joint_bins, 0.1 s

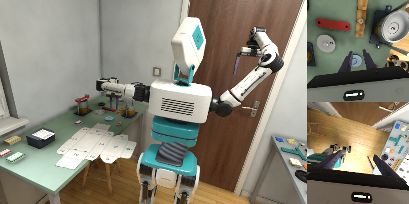R joints 1 146 20 74 -35 115 -172, 330 -385 1358, 0 0 -100, 0 -100 0, 128. L joints 73 77 -82 71 90 -81 2, 426 595 884, 0 -1 -100, 16 -99 1, 40. Torso joints 390. Base. Camera -908 -50 1566, 91 19 -38, 24 -97 9

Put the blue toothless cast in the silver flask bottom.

128 128 128 128 128 128 128 255 121 137 126 137 131 137 134 79 128 128 128 128
